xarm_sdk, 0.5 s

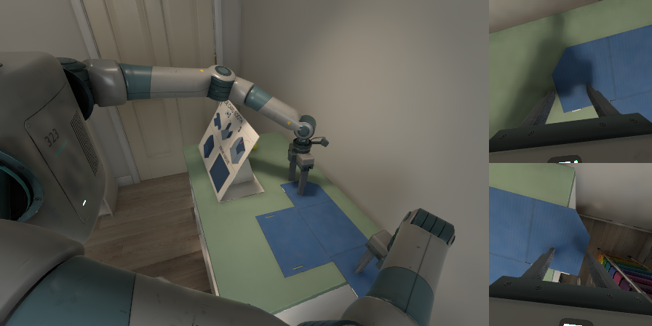R 754 -256 812, 0 7 -100, 13 -99 -7, 80. L 748 169 815, 0 -6 -100, -9 -99 6, 80. Base. Camera 317 -427 1432, 26 76 -59, 95 -30 2
right.set_servo_cartesian([753.7, -255.8, 812.3, -176.1, -0.6, 7.2])
right.set_gripper_position(529)
left.set_servo_cartesian([748.3, 168.6, 815.2, 176.4, -0.6, -5.2])
left.set_gripper_position(534)
base.move(0.0, 0.0, 0.0)

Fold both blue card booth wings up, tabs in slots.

right.set_servo_cartesian([754.4, -245.8, 813.6, -176.2, -0.6, 7.1])
left.set_servo_cartesian([747.9, 158.2, 814.3, 176.1, -0.7, -5.2])
base.move(0.1, 0.0, 0.0)
